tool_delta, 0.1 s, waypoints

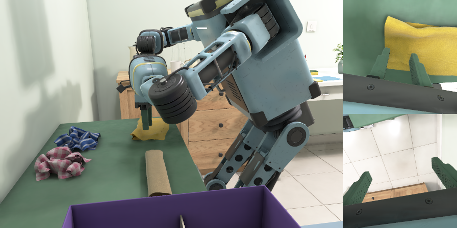R -111 271 1321, 1 100 0, -99 1 -12, 110. L -96 325 989, 0 100 0, 18 0 98, 37. Base. Camera 1153, -1 28 96, 100 4 0

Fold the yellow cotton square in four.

R500500500500500499500 L502500501500500486500 B500500500
